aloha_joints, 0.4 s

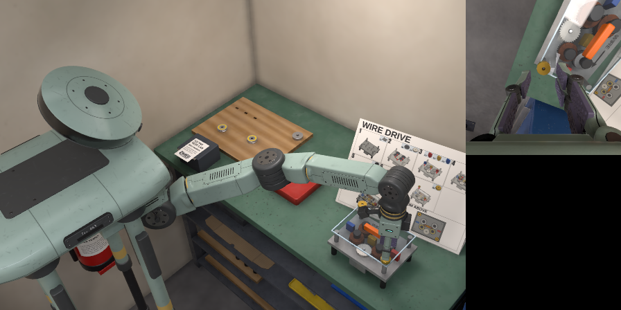R joints 31 104 83 45 85 105 162, 619 -537 177, 0 0 -100, 86 51 0, 40. Torso joints 615. Camera -168 -1031 1335, 42 62 -66, 77 -63 -10
[0.534, 1.820, 1.448, 0.786, 1.480, 1.833, 2.829, 0.33, 0.615]

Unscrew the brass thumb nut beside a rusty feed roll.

[0.504, 1.777, 1.458, 0.851, 1.491, 1.792, 2.850, 0.33, 0.615]
